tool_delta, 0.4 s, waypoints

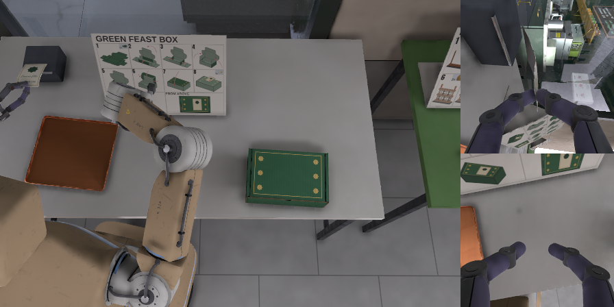R -214 1081 477, 5 99 17, 97 -1 -23, 27, tips 0 -22 146, 0 21 147. L -666 1155 653, 56 11 82, 0 -99 14, 0, tips 0 6 146, 0 -7 147. Base. Camera 1297, 1 94 34, 100 -1 0

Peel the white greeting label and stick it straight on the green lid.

R500500500500500500499t500500500i500500500 L396507501502493500500t500491496i500513494 B500500500
